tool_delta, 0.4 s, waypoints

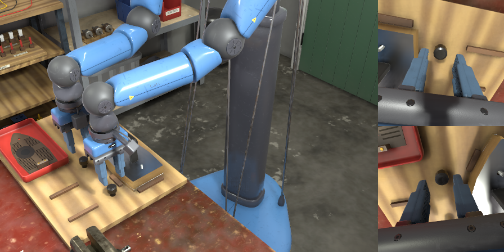R -306 750 945, 0 100 0, 77 0 64, 36. L -201 750 821, 0 100 0, -77 0 -64, 38. Base. Camera 1623, -1 59 81, 100 1 0

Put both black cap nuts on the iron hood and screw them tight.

R500500544501500500497 L500500544500500500497 B500500500
